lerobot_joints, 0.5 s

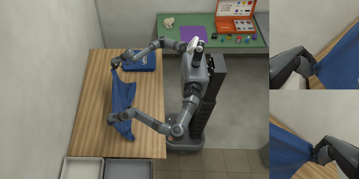R joints 44 57 -45 103 33 -61 54, 695 -211 235, 22 1 -98, 98 3 22, 0, tips 15 39 124, 24 53 125, 6 50 125, -13 48 121. L joints 39 79 -46 107 50 -43 44, 663 324 232, 20 -2 -98, -97 11 -20, 2, tips 15 -35 124, 24 -54 125, 6 -54 126, -13 -47 121. Torso joints 698. Base. Camera 381 1107 1758, 7 -58 -81, -100 -5 -5
{"right_j1.pos": 44.2, "right_j2.pos": 56.6, "right_j3.pos": -44.9, "right_j4.pos": 102.7, "right_j5.pos": 32.8, "right_j6.pos": -60.9, "right_j7.pos": 53.9, "right_grip.pos": 0, "right_thumb_x.pos": 15.3, "right_thumb_y.pos": 38.6, "right_thumb_z.pos": 124.3, "right_index_x.pos": 24.0, "right_index_y.pos": 52.6, "right_index_z.pos": 125.3, "right_middle_x.pos": 5.6, "right_middle_y.pos": 49.7, "right_middle_z.pos": 125.5, "right_ring_x.pos": -12.6, "right_ring_y.pos": 47.5, "right_ring_z.pos": 120.9, "left_j1.pos": 38.6, "left_j2.pos": 78.5, "left_j3.pos": -45.7, "left_j4.pos": 106.9, "left_j5.pos": 49.6, "left_j6.pos": -43.0, "left_j7.pos": 44.4, "left_grip.pos": 3, "left_thumb_x.pos": 15.3, "left_thumb_y.pos": -35.1, "left_thumb_z.pos": 124.2, "left_index_x.pos": 24.1, "left_index_y.pos": -54.2, "left_index_z.pos": 125.2, "left_middle_x.pos": 5.6, "left_middle_y.pos": -54.1, "left_middle_z.pos": 125.6, "left_ring_x.pos": -12.6, "left_ring_y.pos": -47.4, "left_ring_z.pos": 121.3, "t1.pos": 697.7, "forward.pos": 0.0, "left.pos": 0.0, "turn_left.pos": 0.0}

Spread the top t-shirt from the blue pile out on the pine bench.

{"right_j1.pos": 44.2, "right_j2.pos": 63.2, "right_j3.pos": -41.3, "right_j4.pos": 112.5, "right_j5.pos": 36.5, "right_j6.pos": -65.6, "right_j7.pos": 55.9, "right_grip.pos": 1, "right_thumb_x.pos": 20.9, "right_thumb_y.pos": 70.5, "right_thumb_z.pos": 109.7, "right_index_x.pos": 22.8, "right_index_y.pos": 34.5, "right_index_z.pos": 117.2, "right_middle_x.pos": 5.6, "right_middle_y.pos": 39.7, "right_middle_z.pos": 120.1, "right_ring_x.pos": -13.0, "right_ring_y.pos": 47.4, "right_ring_z.pos": 120.9, "left_j1.pos": 37.5, "left_j2.pos": 86.6, "left_j3.pos": -40.9, "left_j4.pos": 115.3, "left_j5.pos": 53.1, "left_j6.pos": -45.8, "left_j7.pos": 48.4, "left_grip.pos": 0, "left_thumb_x.pos": 20.4, "left_thumb_y.pos": -66.8, "left_thumb_z.pos": 110.3, "left_index_x.pos": 23.1, "left_index_y.pos": -36.4, "left_index_z.pos": 117.3, "left_middle_x.pos": 5.6, "left_middle_y.pos": -42.8, "left_middle_z.pos": 120.0, "left_ring_x.pos": -12.1, "left_ring_y.pos": -47.4, "left_ring_z.pos": 121.3, "t1.pos": 696.9, "forward.pos": 0.0, "left.pos": 0.0, "turn_left.pos": 0.0}
